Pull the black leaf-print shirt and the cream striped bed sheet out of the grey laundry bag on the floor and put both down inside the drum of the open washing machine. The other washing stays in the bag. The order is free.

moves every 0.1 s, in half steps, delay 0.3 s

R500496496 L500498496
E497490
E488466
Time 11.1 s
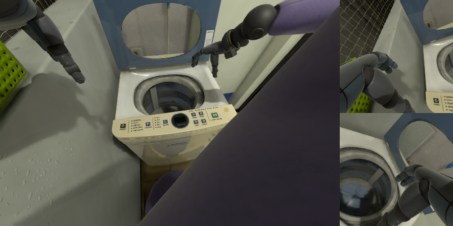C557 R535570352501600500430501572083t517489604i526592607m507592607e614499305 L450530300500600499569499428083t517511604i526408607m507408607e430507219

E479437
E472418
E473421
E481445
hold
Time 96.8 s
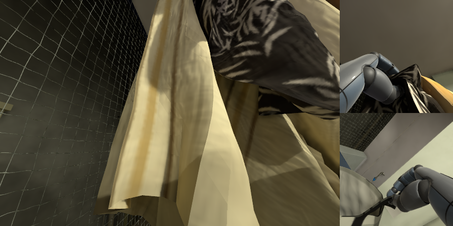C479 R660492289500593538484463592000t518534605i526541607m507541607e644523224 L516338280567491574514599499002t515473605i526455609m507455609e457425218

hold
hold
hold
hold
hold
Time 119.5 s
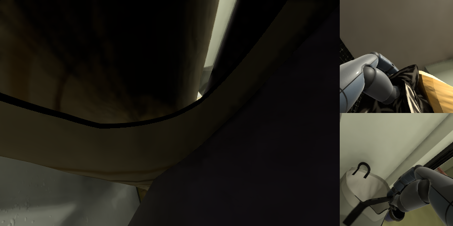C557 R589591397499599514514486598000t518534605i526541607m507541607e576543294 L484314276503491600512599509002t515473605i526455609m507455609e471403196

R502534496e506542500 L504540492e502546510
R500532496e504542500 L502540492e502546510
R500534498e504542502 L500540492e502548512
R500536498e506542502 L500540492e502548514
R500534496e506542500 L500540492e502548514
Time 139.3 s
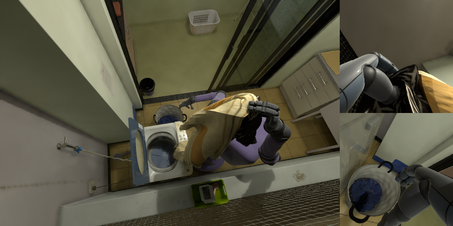C567 R551916436516599498402516510083t517488604i526592607m507592607e627827429 L572620309405491531495599513002t514473605i526455609m507455609e638714284

R502458501e501462502 L506456498e504458507
R502458501e501460502 L504456499e504458505
R502458499e499460502 L504456499e501460502
R502456499e501458504 L506454498e505456505
R502456499e501460504 L506454498e506456507
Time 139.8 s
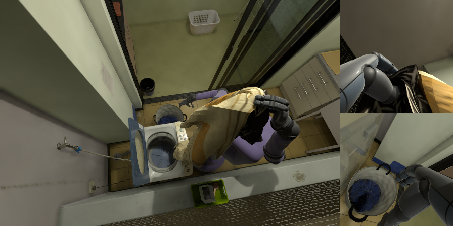C567 R550905436516599498402516510083t517488604i526592607m507592607e628817430 L572609309405491531495599513002t514473605i526455609m507455609e639703285

R504456499e501460502 L506456498e501460502
R504456499e501460502 L506456498502500501500e504458505
R502458499e501460502 L506456498e504458505
R502456499e499460502 L506454500e507456509
R502456499e501458502 L504456499e506456507
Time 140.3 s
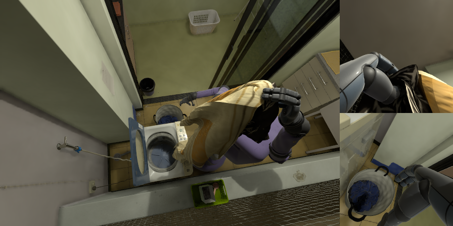C567 R550894436516599498402516510083t517488604i526592607m507592607e628806431 L572598308405491531495599513002t514473605i526455609m507455609e639692285

R502458499502500499500e499460502 L506458500e498462501
R502460499e499460502 L506458498e496464499
R502458499e501458502 L503456497e502458506
R502454501e501456502 L506454498e506454507
R504456501e501458502 L508456500e505456505
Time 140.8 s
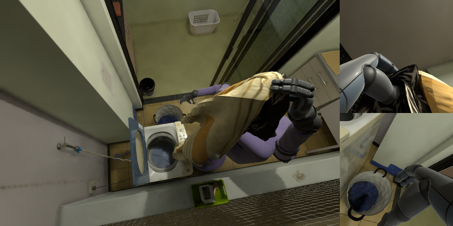C567 R550883436516599498402516510083t517488604i526592607m507592607e628795431 L572587309405491530495599514002t514473605i526455609m507455609e640681286

R504458499e499460502 L508456498e503460503
R502460499e499460502 L506456498e499460502
R502458499e499458502 L504458499e496462499
R502458499e499458502 L504458499e496462499
R502462499e497460503 L506460498e490468493
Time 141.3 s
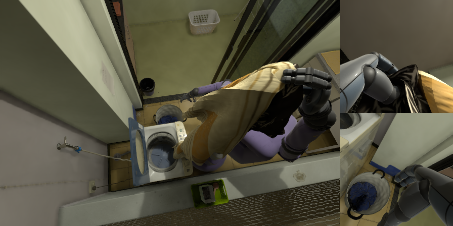C567 R551872436516599498402516510083t517488604i526592607m507592607e628784432 L571576308405491531495599514002t514473605i526455609m507455609e641670287

R502466499e494462502 L506466498e477476484
R502474499e496470499 L505474496e477482486
R502480499e496478501 L505480496e490486494
R501486498e499488502 L506486498e495492497
Re501494502 Le498498501
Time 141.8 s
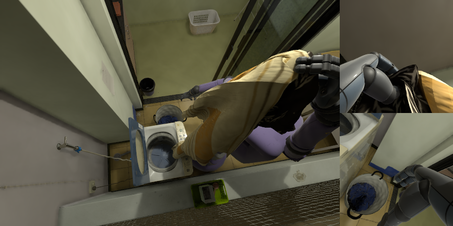C567 R551862436516599499402516510083t517488604i526592607m507592607e627773432 L571567308405491530495599514002t514473605i526455609m507455609e638661285

R504496499
hold
hold
hold
hold
